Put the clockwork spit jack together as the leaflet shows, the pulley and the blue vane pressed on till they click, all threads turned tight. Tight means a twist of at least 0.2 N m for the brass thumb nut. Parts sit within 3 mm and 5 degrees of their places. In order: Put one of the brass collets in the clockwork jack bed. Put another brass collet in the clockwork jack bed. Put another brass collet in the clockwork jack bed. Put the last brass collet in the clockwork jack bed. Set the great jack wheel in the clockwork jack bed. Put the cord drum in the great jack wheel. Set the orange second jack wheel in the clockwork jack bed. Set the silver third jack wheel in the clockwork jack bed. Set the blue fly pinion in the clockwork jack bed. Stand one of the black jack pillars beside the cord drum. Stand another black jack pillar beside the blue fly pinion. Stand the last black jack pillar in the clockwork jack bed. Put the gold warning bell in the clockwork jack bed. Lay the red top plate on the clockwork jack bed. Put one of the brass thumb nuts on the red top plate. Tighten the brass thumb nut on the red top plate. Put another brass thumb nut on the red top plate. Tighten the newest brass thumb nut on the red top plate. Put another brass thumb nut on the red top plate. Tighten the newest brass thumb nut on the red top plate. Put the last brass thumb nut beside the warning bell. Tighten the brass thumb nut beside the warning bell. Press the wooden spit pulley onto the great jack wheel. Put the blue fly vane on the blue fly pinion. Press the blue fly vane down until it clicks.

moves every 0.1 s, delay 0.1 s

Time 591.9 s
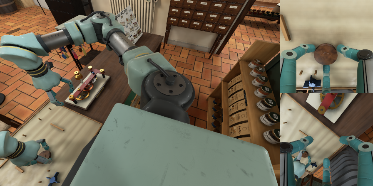C553 R407610331500600500597500476071t500456646i538522646m462522646e469549364 L382657273500600500491500600064t500540646i535479646m465480646e392571209 E429553

L501500498i510495500m490494500
hold
L501500498m497498500
Lt500501501m499500501
L501499498i500500501m501500501
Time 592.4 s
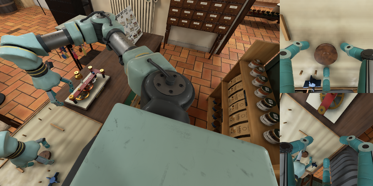C553 R407610331500600500597500476071t500456646i538522646m462522646e469549364 L382657273500600500491500600085t500546647i546473646m455474646e392572209 E429553

Li499501501m502501501
L501498498i496502500m504502500
L501496498i496502500
L501487499i496502500m504502500
L501476499t500497499i497502500m503502500
L501467499t500491499i489506499m511506499
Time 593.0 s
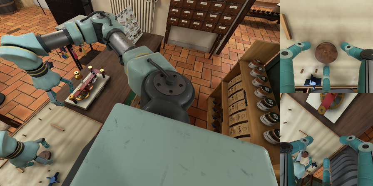C553 R407610331500600500597500476071t500456646i538522646m462522646e469549364 L382655273500600500491500600079t500546647i542476647m458476647e392571208 E429553

R500499497 L501462499t500498500i497502500m503502500
R496503487 L501454497t500503500i500500501m499499500
R491509476 L501446494i503498500
R486514463500499500500 L500443485i502499500
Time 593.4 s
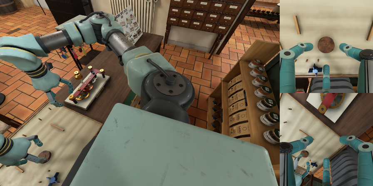C553 R406611329500600500597500475071t500456646i538522646m462522646e468549364 L382642273500600500491500600072t500544646i538478647m462478646e390562206 E429553

R483518455 L500445475
R482519450 L500454461
R481520450 L500463450e494477450
R481520450501499500500 L500472440e496485443
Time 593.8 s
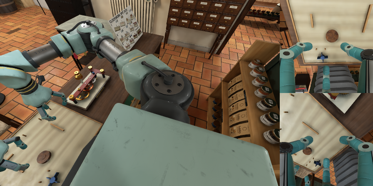C553 R400617314500600500597500476071t500456646i538522646m462522646e458553357 L382624264500600500491500600075t500546646i539477647m460477646e387549197 E429553

R481520450 L500477436e500486437
R481520450500499501500 L500479434
R481520450 L500480433
R481519451 L500479434
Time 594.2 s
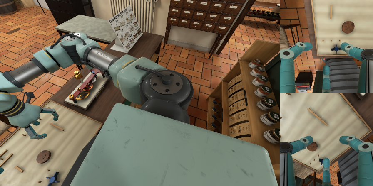C553 R393624297501600500597500477071t500456646i538522646m462522646e446558346 L381615242500600500491500600075t500546646i539477647m460477646e386542176 E429553

R481520452500499501500 L500480434
R483522455 L500480434
R485524458 L500480434
R488529467 L500480434
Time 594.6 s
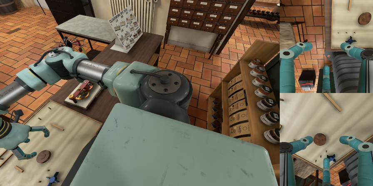C553 R386632281500600500598500478071t500456646i538522646m462522646e437564332 L381608220500600500491499600075t500546646i539477647m460477646e392537154 E429553

R492534476 L501480434
R496535487 L501480435
R499531494 L501480438
R501520499 L501482446
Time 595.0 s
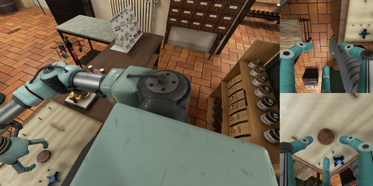C553 R383643273500600500598500478071t500456646i538522646m462522646e433571322 L380602197500600501491499600075t500546646i539477647m460477646e403535133 E429553

L500485457
R501502501500500500500 L501491473
hold
R501499501 L501498497
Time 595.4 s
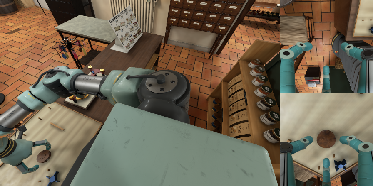C553 R382647273500600500598500478071t500456646i538522646m462522646e433575321 L380598183500600501491499600075t500546646i539477647m460477646e412535121 E429553

hold
hold
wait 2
R502498501
R502498502
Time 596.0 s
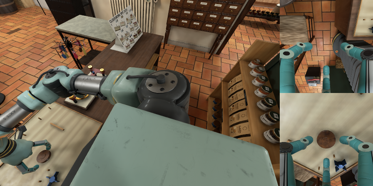C553 R383647273500600500598500478071t500456646i538522646m462522646e433574321 L379598182500600500491500600075t500546646i539477647m460477646e413535120 E429553

hold
hold
hold
R501508501
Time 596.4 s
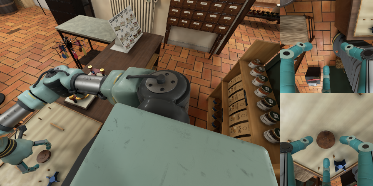C553 R383647273500600500598500478071t500456646i538522646m462522646e433574321 L379598182500600500491500600075t500546646i539477647m460477646e413535120 E429553

R500518502
R500525502
R500523501
R501515501
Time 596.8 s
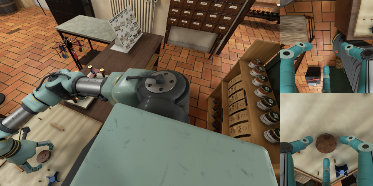C553 R382653274500600500598500478071t500456646i538522646m462522646e433577320 L379598182500600500491500600075t500546646i539477647m460477646e413535120 E429553

hold
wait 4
R501500501
hold
Ri501500501m501500501
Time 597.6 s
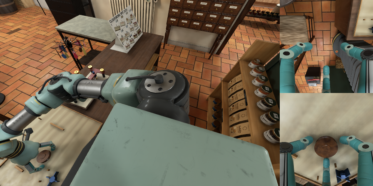C553 R382656274500600500598500478072t500456646i537522646m461522646e434580319 L379598182500600500491500600075t500546646i539477647m460477646e413535120 E429553

Rm501499501
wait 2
Rt500504501i496497500m505497500
hold
Rt500504501i495497500
Rt500505500i495497500m505497500
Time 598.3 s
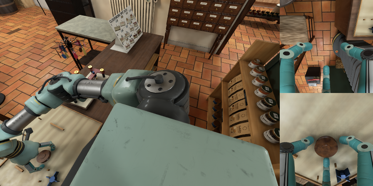C553 R382656274500600500598500478067t500459647i536521647m464521647e434580319 L379598182500600500491500600075t500546646i539477647m460477646e413535120 E429553

Rt500506500i495497500m505497500
Rt500506500i495497500
Rt500506500i495497500m505497500
Rt500506500i495497500m505497500
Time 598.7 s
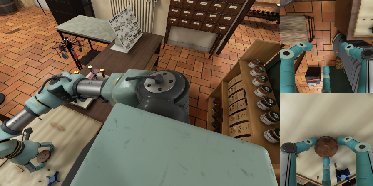C553 R382656274500600500598500478057t500466647i532518647m467519647e434580319 L379598182500600500491500600075t500546646i539477647m460477646e413535120 E429553

Rt500506500i495497500m505497500
Rt500502499i498499499m502499499
Rt500509497i487493496m512493496
Rt500517493i477487490m523487491
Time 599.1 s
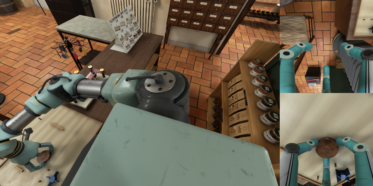C553 R382656274500600500598500478051t500470647i530517647m469518647e434580319 L379598182500600500491500600075t500546646i539477647m460477646e413535120 E429553

Rt500522490i472484486m528484487
hold
R501492500t500520491
R501479501
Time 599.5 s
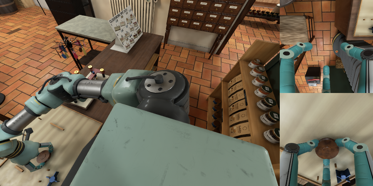C553 R382656274500600500598500478045t500472646i527516646m471517646e434580319 L379598182500600500491500600075t500546646i539477647m460477646e413535120 E429553

R501465503500501500500
R503457506
R505458514499502500500
R507465525
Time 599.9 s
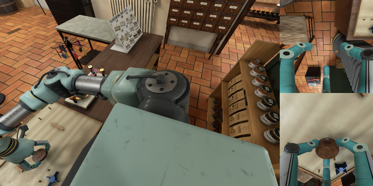C553 R382647275500600500597500477045t500472646i527516646m471517646e433574322 L380598182500600500491500600075t500546646i539477647m460477646e413535120 E429553

R510475538500502500500
R512483548500502500500
R513488556500503500500
R514490561500503500500
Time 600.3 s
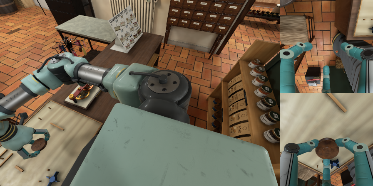C553 R385638286500600500597500475045t500472646i527516646m471517646e437567333 L379598182500600500491500600075t500546646i539477647m460477646e413535120 E429553

R515490563500503500500
R516490564
R515489565500502500500
R515490565500503499500
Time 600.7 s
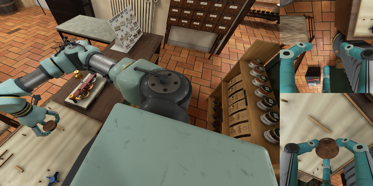C553 R390634307500600500596500472045t500472646i527516646m471517646e447564347 L379598182500600500491500600075t500546646i539477647m460477646e413535120 E429553

R515490565500503499500
R515490565500503500500
R515490564500503500500
R516490564
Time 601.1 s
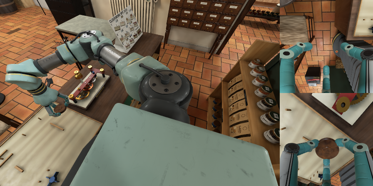C553 R395631329500600499595500469045t500472646i527516646m471517646e459560358 L379598182500600500491500600075t500546646i539477647m460477646e413535120 E429553

R516490563501502500500
R515490563501502500500
R513492556501503500500
R511496546
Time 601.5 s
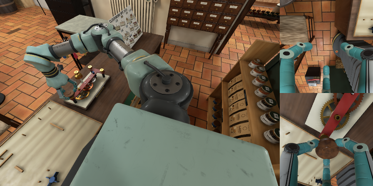C553 R400628351500600500594500466045t500472646i527516646m471517646e468557364 L379598182500600500491500600075t500546646i539477647m460477646e413535119 E429553

R509503534500502500500
R506512523
R504516513
hold
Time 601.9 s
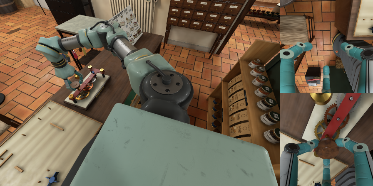C553 R403629365500600500593500464045t500472646i527516646m471517646e472557367 L379598182500600500491500600075t500546646i539477647m460477646e413535119 E429553

hold
hold
hold
hold
hold
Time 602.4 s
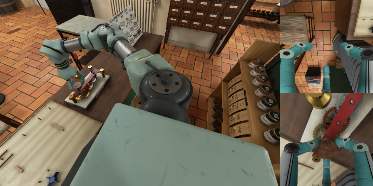C553 R403632367500600500593500464045t500472646i527516646m471517646e472559366 L379598182500600500491500600075t500546646i539477647m460477646e413535119 E429553

hold
R501499499
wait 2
R500505499
R499511499
R500514500
R500512500
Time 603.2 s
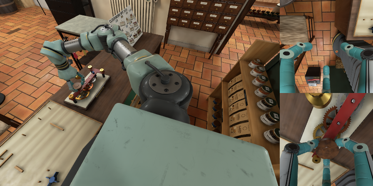C553 R403634366500600500593500464045t500472646i527516646m471517646e472560366 L379598182500600500491500600075t500546646i539477647m460477646e413535119 E429553

R501510500
R501510499
R501509500
R501509500
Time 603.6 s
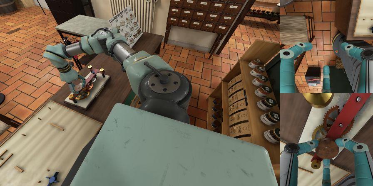C553 R403639366500600500593500464045t500472646i527516646m471517646e471562365 L379598182500600500491500600075t500546646i539477647m460477646e413535119 E429553

R501511499
R502513499
R502514499500500500500t500518493i474484487
Rt500519492i474485488
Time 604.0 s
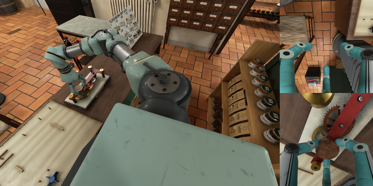C553 R402640367500600500593500464045t500473645i527516645m472517645e470563366 L379598182500600500491500600075t500546646i539477647m460477646e412535120 E429553

hold
hold
R502507500
R502501500
R502495500
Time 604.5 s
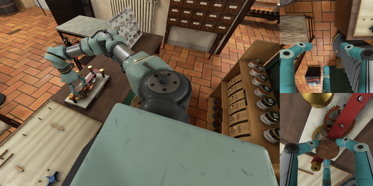C553 R401640367500600500593500463045t500473645i527516645m472518645e470563366 L379598182500600500491500600075t500546646i539477647m460477646e412535121 E429553

R502491499
R502490499
hold
hold
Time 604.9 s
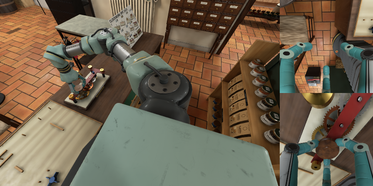C553 R403639366500600500593500464045t500473645i527516646m472518646e472562365 L379598182500600500491500600075t500546646i539477647m460477646e413535119 E429553

hold
hold
R501497499
R501501499
R501502499
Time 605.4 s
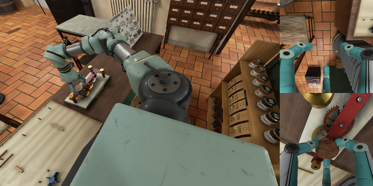C553 R403639366500600500593500464045t500472646i527516646m472517646e472562365 L380597182500600500491500600075t500546646i539477647m460477646e413535119 E429553

hold
hold
hold
hold
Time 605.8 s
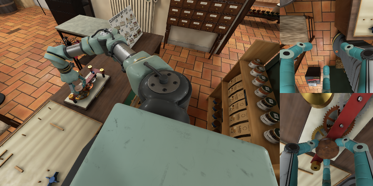C553 R402640366500600500593500464045t500472646i527516646m472517646e471563365 L379598182500600500491500600075t500546646i539477647m460477646e413535119 E429553

Rt500515494i480488491m520488492
Rt500505498i493496498m507496498
Rt500499500i501500500m499500500
Rt500498500i502501500m498501500
Rt500497500i502502500m497502500
Rt500496500i503502500m497502500
Rt500489500i507504500m492504500
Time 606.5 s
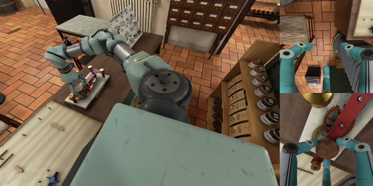C553 R402639366500600500593500464052t500469646i530517646m469519646e471563365 L379598182500600500491500600075t500546646i539477647m460477646e413535119 E429553

Rm495502500
Ri504502500
hold
Rt500499501
hold
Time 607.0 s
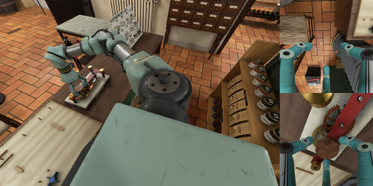C553 R402640366500600500593500464068t500458646i536521646m464521646e471563365 L379598182500600500491500600075t500546646i539477647m460477646e413535119 E429553

R501496500
R501486500
R501474499
R502467495500499500500
R502467488500498500500
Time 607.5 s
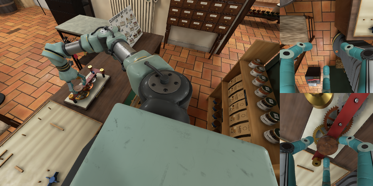C553 R402634366500600500593500464068t500458647i536521646m464521646e472561366 L379598182500600500491500600075t500546646i539477647m460477646e413535119 E429553

R502476479500497500500
R502486469500497500500
R502496456500497500500
R502502446500496500500
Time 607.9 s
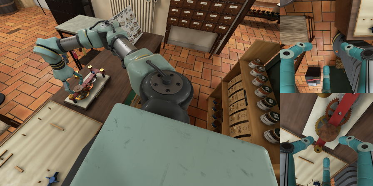C553 R403627359500600500594500467068t500458647i536521646m464521646e472556367 L379598182500600500491500600075t500546646i539477647m460477646e413535119 E429553

R502505439500495500500
R503506436499495500500
R503506435499495500500
R503506435499495500500
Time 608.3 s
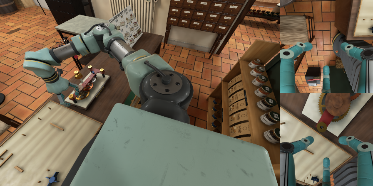C553 R403629338500600500596501472068t500458647i536521646m464521646e469558365 L379598182500600500491500600075t500546646i539477647m460477646e413535120 E429553

R503506435500495500500
R503507434500495500500
R503507434500494500500e469514474
R503506435499494500500e469516471
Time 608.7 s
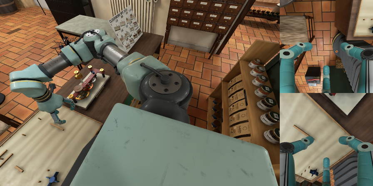C553 R403632315500600500598500478068t500458647i536521646m464521646e460561359 L379598182500600500491500600075t500546646i539477647m460477646e413535120 E429553

R503506435499495500500
R503506436500495500500
R503506435500495500500
R503507435500495500500
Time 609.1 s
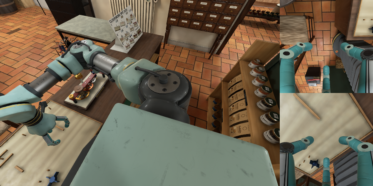C553 R404635293500600500599500484068t500458647i536521646m464521646e449566348 L379598182500600500491500600075t500546646i539477647m460477646e413535120 E429553

R503507435499495500500
R503506436500495500500
R503506437500495500500
R503506440500495500500
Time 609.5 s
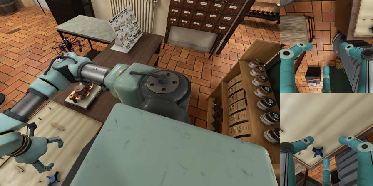C553 R404637270500600500600500490068t500458647i536521646m464521646e438570334 L379598182500600500491500600075t500546646i539477647m460477646e413535120 E429553

R503507448499495501500
R502509458499496501500
R502515472499497501500
R502520483500498500500
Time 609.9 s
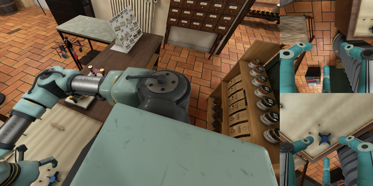C553 R404640253500600500600500496068t500458647i536521646m464521646e431573319 L379598182500600500491500600075t500546646i539477647m460477646e413535120 E429553

R502516493
R501508497
hold
hold
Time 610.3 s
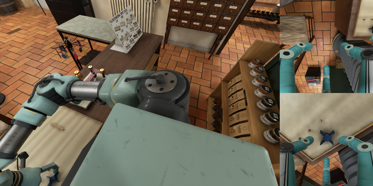C553 R404646249500600500600500497068t500458647i536521646m464521646e431576314 L379598182500600500491500600075t500546646i539477647m460477646e413535120 E429553

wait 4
R501498502
hold
hold
hold
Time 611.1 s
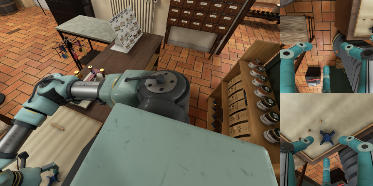C553 R404646249500600500600500497068t500458647i536521646m464521646e431576314 L379598182500600500491500600075t500546646i539477647m460477646e413535120 E429553

R502502501t500505500i497498501m503498501
R502506501i492495501m509495501
R502509502500501500500t500505499i496498500
R502509502t500506500i495497500m505497500
R502511502500502500500t500502500i499499500
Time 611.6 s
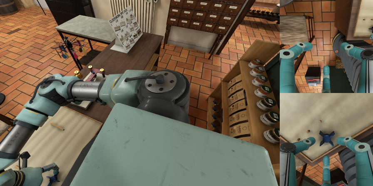C553 R404648250500600500600500497056t500463647i531518647m470518647e431578314 L379598182500600500491500600075t500546646i539477647m460477646e413535120 E429553

R502513501t500507499i490494497m509495497
R502517501t500502500i498499500m501499500
R501519500t500507498i491495497m509495497
R501514500t500499501i503502501m497502501
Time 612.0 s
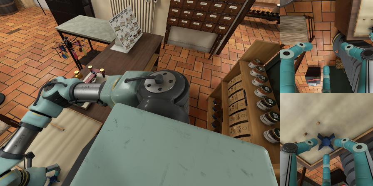C553 R405652250500600500600500495043t500469646i525514646m476514646e432581314 L379598182500600500491500600075t500546646i539477647m460477646e413535120 E429553

hold
Rt500497501
hold
hold
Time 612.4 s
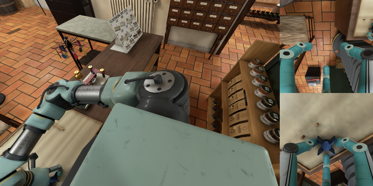C553 R405656250500600500600500495047t500468647i527516646m473516646e433583313 L379598182500600500491500600075t500546646i539477647m460477646e413535120 E429553

Rt500505500i497498500m503498500
Ri496498500m504497500
Rt500505500i496498500
Rt500505500i496498500m504497500
Rt500505500i496498500m504498500
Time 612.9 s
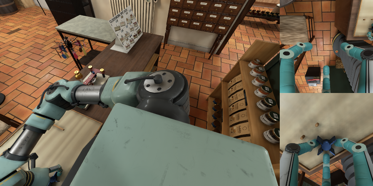C553 R405656250500600500600500495039t500473647i524514646m476514647e433583313 L379598182500600500491500600075t500546646i539477647m460477646e413535120 E429553

Rt500505500i496498500m504498500
Rt500505500i496498500m504498500
Rt500505500i496498500m504498500
Rt500505500i496498500m504498500
